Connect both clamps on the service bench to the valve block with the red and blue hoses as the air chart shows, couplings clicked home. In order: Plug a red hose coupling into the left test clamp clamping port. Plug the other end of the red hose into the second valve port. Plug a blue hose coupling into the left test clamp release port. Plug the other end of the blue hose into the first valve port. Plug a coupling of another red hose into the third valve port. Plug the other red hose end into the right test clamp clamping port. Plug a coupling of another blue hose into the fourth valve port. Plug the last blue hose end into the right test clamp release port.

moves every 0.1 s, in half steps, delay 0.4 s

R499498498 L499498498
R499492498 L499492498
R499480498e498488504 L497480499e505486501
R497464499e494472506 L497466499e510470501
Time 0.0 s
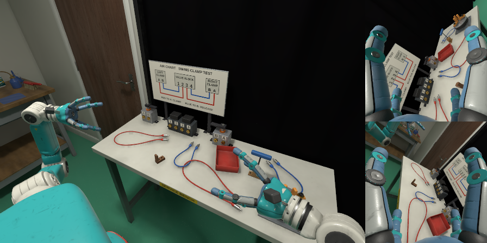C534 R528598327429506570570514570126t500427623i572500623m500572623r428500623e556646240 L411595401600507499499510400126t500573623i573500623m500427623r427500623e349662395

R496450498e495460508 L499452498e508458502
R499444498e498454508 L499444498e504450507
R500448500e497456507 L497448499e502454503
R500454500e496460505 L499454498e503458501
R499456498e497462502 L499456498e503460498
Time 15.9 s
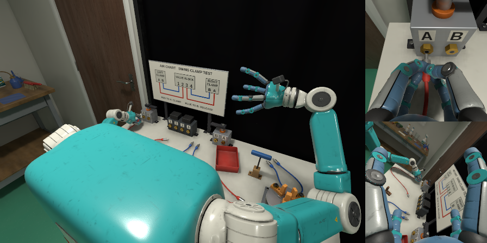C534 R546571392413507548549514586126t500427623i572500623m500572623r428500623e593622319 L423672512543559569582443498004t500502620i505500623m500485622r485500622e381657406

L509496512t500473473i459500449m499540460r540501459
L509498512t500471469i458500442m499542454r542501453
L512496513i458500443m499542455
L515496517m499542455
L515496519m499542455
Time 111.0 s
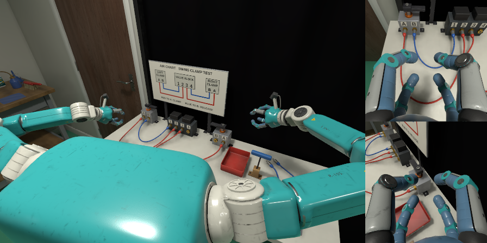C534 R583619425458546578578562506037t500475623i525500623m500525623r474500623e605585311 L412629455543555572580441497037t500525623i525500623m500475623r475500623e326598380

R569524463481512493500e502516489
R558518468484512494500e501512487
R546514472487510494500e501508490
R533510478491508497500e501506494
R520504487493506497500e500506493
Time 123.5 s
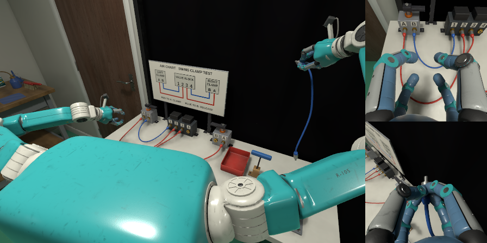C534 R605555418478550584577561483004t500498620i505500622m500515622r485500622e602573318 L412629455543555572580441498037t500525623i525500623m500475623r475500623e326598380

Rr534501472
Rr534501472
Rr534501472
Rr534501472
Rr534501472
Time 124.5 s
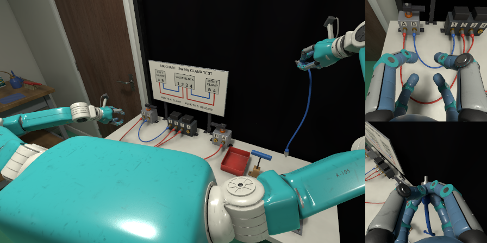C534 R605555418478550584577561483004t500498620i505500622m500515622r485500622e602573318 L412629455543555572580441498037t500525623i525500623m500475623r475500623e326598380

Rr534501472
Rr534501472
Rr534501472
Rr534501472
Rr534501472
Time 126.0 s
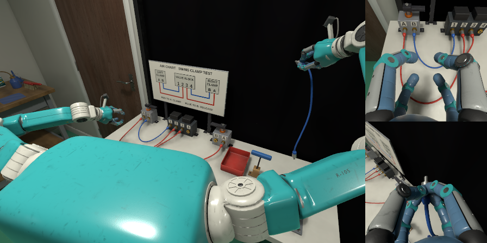C534 R605555418478550584577561483004t500498620i505500622m500515622r485500622e602573318 L412629455543555572580441498037t500525623i525500623m500475623r475500623e326598380

Rm501466471r534501472
Rm501466471r534501472
Rm501466471r534501472
Rm501466471r534501472
Rm501466471r534501472
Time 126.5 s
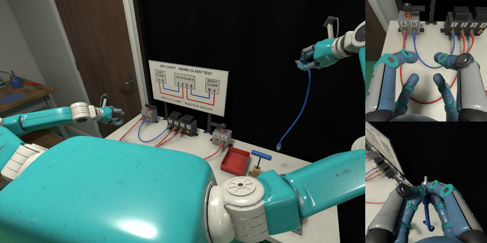C534 R605555418478550584577561483004t500498620i505500622m500515622r485500622e602573318 L412629455543555572580441498037t500525623i525500623m500475623r475500623e326598380

Rm501466471r534501472
Rm501466471r534501472
Rm501466471r534501472
Rm501466471r534501472
Rm501466471r534501472
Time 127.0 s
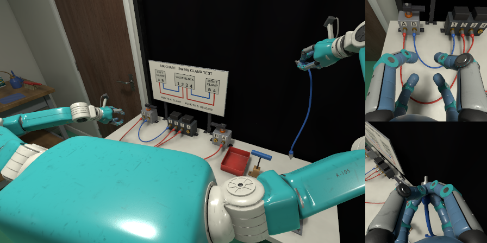C534 R605555418478550584577561483004t500498620i505500622m500515622r485500622e602573318 L412629455543555572580441498037t500525623i525500623m500475623r475500623e326598380

Rm501466471r534501472
Rm501466471r534501472
Rm501466471r534501472
Rm501466471r534501472
Rm501466471r534501472
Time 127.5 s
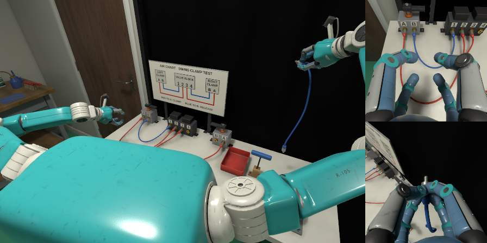C534 R605555418478550584577561483004t500498620i505500622m500515622r485500622e602573318 L412629455543555572580441498037t500525623i525500623m500475623r475500623e326598380

Rm501466471r534501472
Rm501466471r534501472
Rm501466471r534501472
Rm501466471r534501472
Rm501466471r534501472
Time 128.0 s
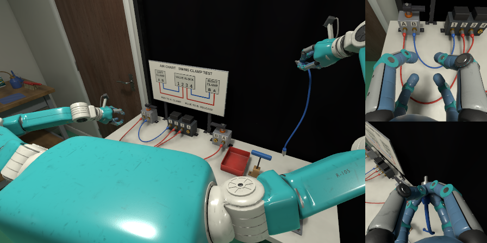C534 R605555418478550584577561483004t500498620i505500622m500515622r485500622e602573318 L412629455543555572580441498037t500525623i525500623m500475623r475500623e326598380

Rm501466471r534501472
Rm501466471r534501472
Rm501466471r534501472
Rm501466471r534501472
Rm501466471r534501472
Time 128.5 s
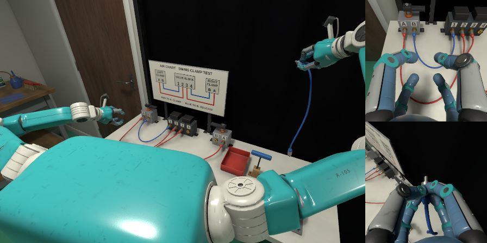C534 R605555418478550584577561483004t500498620i505500622m500515622r485500622e602573318 L412629455543555572580441498037t500525623i525500623m500475623r475500623e326598380

Rm501466471r534501472
Rm501466471r534501472
Rm501466471r534501472
Rm501466471r534501472
Rm501466471r534501472
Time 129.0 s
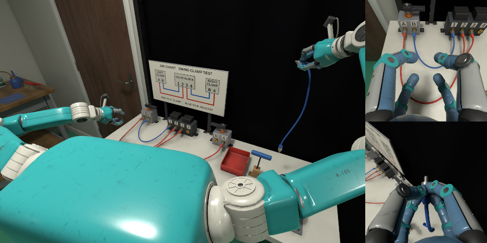C534 R605555418478550584577561483004t500498620i505500622m500515622r485500622e602573318 L412629455543555572580441498037t500525623i525500623m500475623r475500623e326598380

Rm501466471r534501472
Rm501466471r534501472
Rm501466471r534501472
Rm501466471r534501472
Rm501466471r534501472
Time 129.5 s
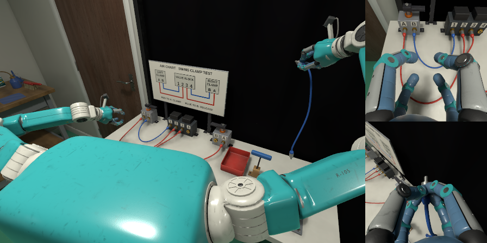C534 R605555418478550584577561483004t500498620i505500622m500515622r485500622e602573318 L412629455543555572580441498037t500525623i525500623m500475623r475500623e326598380

Rm501466471r534501472
Rm501466471r534501472
Rm501466471r534501472
Rm501466471r534501472
Rm501466471r534501472
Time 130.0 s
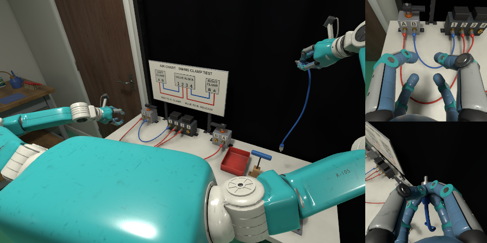C534 R605555418478550584577561483004t500498620i505500622m500515622r485500622e602573318 L412629455543555572580441498037t500525623i525500623m500475623r475500623e326598380

Rm501466471r534501472
Rm501466471r534501472
Rm501466471r534501472
Rm501466471r534501472
Rm501466471r534501472
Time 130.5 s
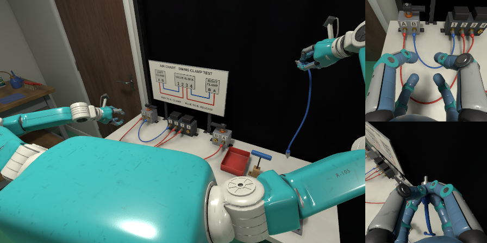C534 R605555418478550584577561483004t500498620i505500622m500515622r485500622e602573318 L412629455543555572580441498037t500525623i525500623m500475623r475500623e326598380

Rm501466471r534501472
Rm501466471r534501472
Rm501466471r534501472
Rm501466471r534501472
Rm501466471r534501472
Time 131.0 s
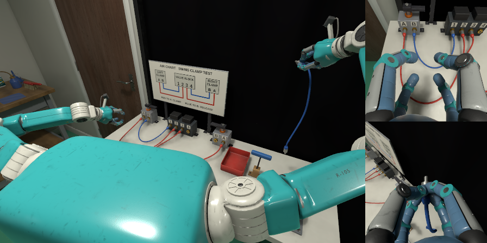C534 R605555418478550584577561483004t500498620i505500622m500515622r485500622e602573318 L412629455543555572580441498037t500525623i525500623m500475623r475500623e326598380

Rm501466471r534501472
Rm501466471r534501472
Rm501466471r534501472
Rm501466471r534501472
Rm501466471r534501472
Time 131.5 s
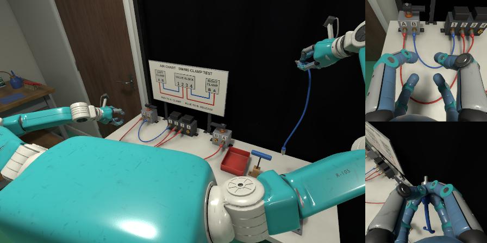C534 R605555418478550584577561483004t500498620i505500622m500515622r485500622e602573318 L412629455543555572580441498037t500525623i525500623m500475623r475500623e326598380

Rm501466471r534501472
Rm501466471r534501472
Rm501466471r534501472
Rm501466471r534501472
Rm501466471r534501472
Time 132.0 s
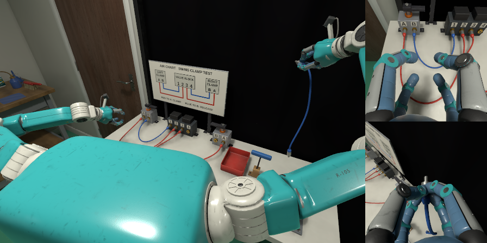C534 R605555418478550584577561483004t500498620i505500622m500515622r485500622e602573318 L412629455543555572580441498037t500525623i525500623m500475623r475500623e326598380

Rm501466471r534501472
Rm501466471r534501472
Rm501466471r534502472
Rm501466471r534502472
Rm501466471r534502472
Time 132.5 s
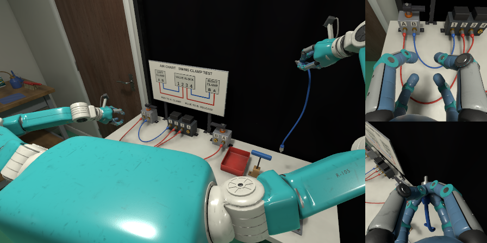C534 R605555418478550584577561483004t500498620i505500622m500515622r485500622e602573318 L412629455543555572580441498037t500525623i525500623m500475623r475500623e326598380

Rm501466471r534502472
Rm501466471r534502472
Rm501466471r534502472
Rm501466471r534502472
Rm501466471r534502472
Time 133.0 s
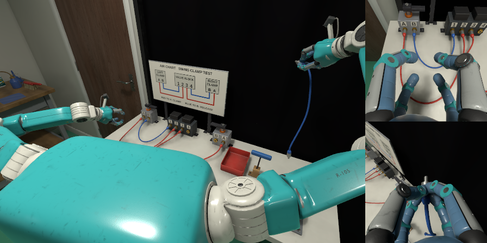C534 R605555418478550584577561483004t500498620i505500622m500515622r485500622e602573318 L412629455543555572580441498037t500525623i525500623m500475623r475500623e326598380

Rm501466471r534502472
R496496501m501466471r534502472
R487496506500502500500m501466471r534502472
R475498512500504500500m501466471r534502472
R458498521500506500500m501466471r534502472
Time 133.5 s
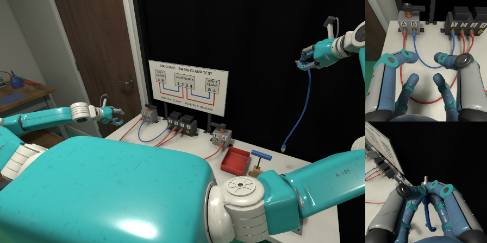C534 R605555418478550584577561483004t500498620i505500622m500515622r485500622e602573318 L412629455543555572580441498037t500525623i525500623m500475623r475500623e326598380

R445496530500506500500m501466471r534502472
R429496538500508500500m501466471r534502473
R419496540500510500500m501466471r534502473
R412498537500512500500m501466471r534502473e487486531
R410498534500512500500m501466471r534502472e485484534
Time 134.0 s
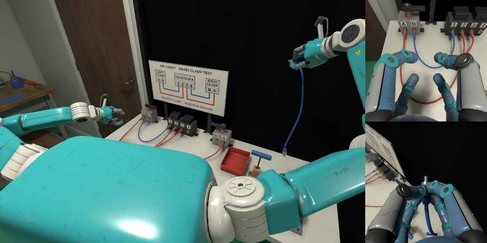C534 R599554421481550584577561481004t500498620i505500622m500515622r485500622e602573319 L412629455543555572580441498037t500525623i525500623m500475623r475500623e326598380

R408498528502514499500m501466471r534502472e482482538
R406500517502516499500m501466471r534502472
R405504501501516502500m501466471r534502472
R406506486501516502500m501466471r534502472
R412510470500518500500m501466471r534502472
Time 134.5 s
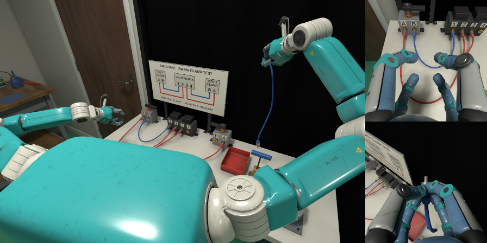C534 R576554431490550586574561473004t500498620i505500622m500515622r485500622e598570328 L412629455543555572580441498037t500525623i525500623m500475623r475500623e326598380

R416512457500518500500m501466471r534502472
R422516444500516500500m501466471r534502473
R429520437500514500500m501466471r534502473
R437524431501514502500t500524478i463500459m501463466r536502468
R442530431499514503500t500527474i461500452m501460460r539501462
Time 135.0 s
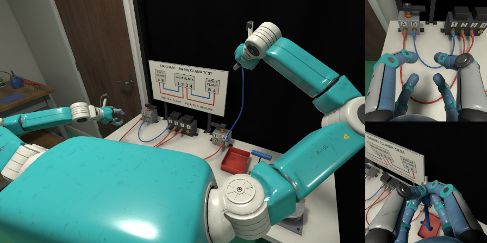C534 R549557427505550586569561461004t500498620i505500622m500515622r485500622e593564336 L412629455543555572580441498037t500525623i525500623m500475623r475500623e326598380

R445538433499514503500t500529470i459500446m501458454r542501456
R448548436499514503500t500529469i459500445m501458453r542501455
R451560449501514504500m501458453r542501455e475490534
R453566466500514507500m501458453r542501455e466490542
R449568496499516510500t500527473i461500451m501460459r540501461e452486554
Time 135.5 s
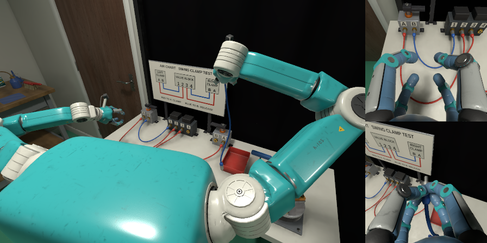C534 R532565409515550585563562452004t500498620i505500622m500515622r485500622e589560340 L412629455543555572580441498037t500525623i525500623m500475623r475500623e326598380

R445564525498514508500t500523479i464500461m501464468r535502470e438480558
R443554548497512507500t500522481i465500465m502466471r534502473e433488562
R445548558499512506500t500524478i463500459m501463466r536502468e431490558
R450548565499512506500t500523479i464500461m501464468r535502470e431500556
R452548566500512507500t500525476i462500456m501462463r538502465e437516554
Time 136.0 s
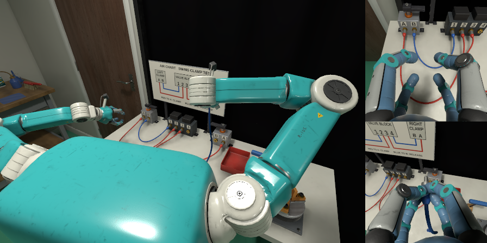C534 R518583404524551583552565445004t500498620i505500622m500515622r485500622e578557352 L412629455543555572580441498037t500525623i525500623m500475623r475500623e326598380

R456552563500510507500t500528472i460500449m501459457r541501459
R460556563500510507500t500529469i459500445m501458453r542501455
R462560562500512507500m501458453r542501455
R464562561501512509500m501458453r542501455
R467566558501510509500m501458453r542501455
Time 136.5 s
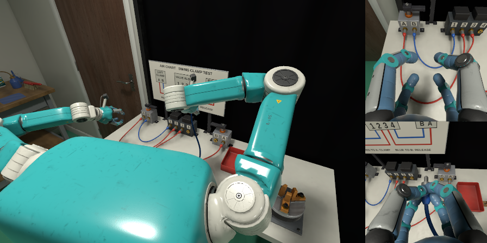C534 R505598421531553579542567439004t500498620i505500622m500515622r485500622e560559367 L412629455543555572580441498037t500525623i525500623m500475623r475500623e326598380

R472568555501510509500m501458453r542501455
R475570553504508509500m501458453r542501455
R476574550504506509500m501458453r542501455
R480580545504502509500m501458453r542501455
R484582537504498509500m501458453r542501455
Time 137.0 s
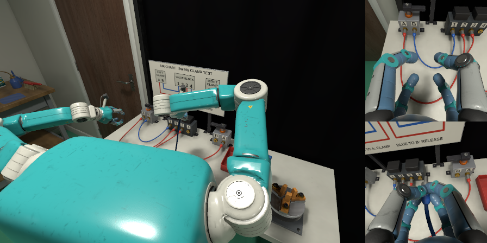C534 R496616438535556575529570435004t500498620i505500622m500515622r485500622e546573377 L412629455543555572580441498037t500525623i525500623m500475623r475500623e326598380

R490586531505494511500m501458453r542501455
R496588527505492511500m501458453r542501455
R503590527503494508500m501458453r542501455e496556501
R508588526503496505500t500529470i460500446m501458454r541501456e488554501
R513584527t500525476i462500456m501462463r538502465
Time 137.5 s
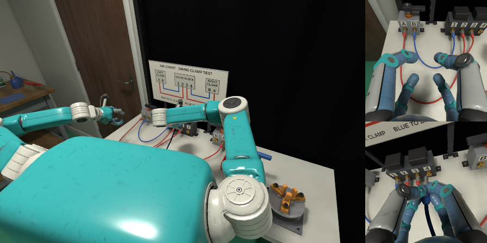C534 R491638449531556577522574437004t500498620i505500622m500515622r485500622e539589381 L412629455543555572580441498037t500525623i525500623m500475623r475500623e326598380

R517576529t500524478i463500459m502463466r536502468
R521558532i463500460m502463467r536502469
R520540530t500527474i461500453m501460460r539502462
R517522525t500528472i460500449m501459457r540502459
R511510517t500524478i463500459m502463466r536502468
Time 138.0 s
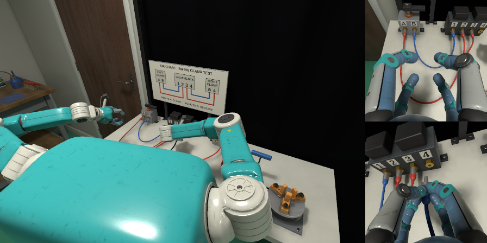C534 R493660457527555579521576439004t500498620i505500622m500515622r485500622e537601380 L412630455543555572580441498037t500525623i525500623m500475623r475500623e326598380

R506502508t500522482i465500465m502466471r533502473
Rm502466471r534502473
Rm502466471r534502473
Rt500522481m502466471r534502473
R499498498m502466471r534502473
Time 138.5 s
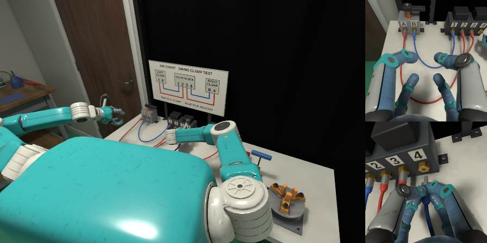C534 R497669464527555579521576439004t500498620i505500622m500515622r485500622e534609380 L412629455543555572580441498037t500525623i525500623m500475623r475500623e326598380

R498500501502498499500m502466471r534502473
R495504503505498497500m502466471r534502473e487498502
R497504507505498497500m502466471r534502473e482494502
R501500509m502466471r534502473e487494502
R506496508m502466471r534502473e494494502
R506498508m502466471r534502473
